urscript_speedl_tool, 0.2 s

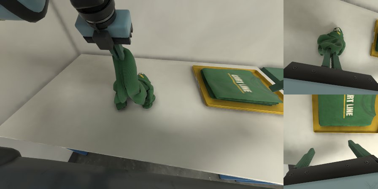R 472 207 209, -3 97 24, 100 0 10, 110. L -74 154 299, 7 90 43, 99 -2 -13, 6. Base. Head 6 50. Camera 432, 0 76 65, 100 0 0

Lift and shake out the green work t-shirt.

speedl(in_tool([-0.014, -0.058, 0.012, 0.10, 0.20, -0.15]), a=5) # right
rq_move(0) # right
speedl(in_tool([0.125, -0.005, -0.174, -0.10, 0.47, 0.10]), a=5) # left
rq_move(238) # left
set_base([0.000, 0.000, 0.00])
set_head([0.00, 0.00])
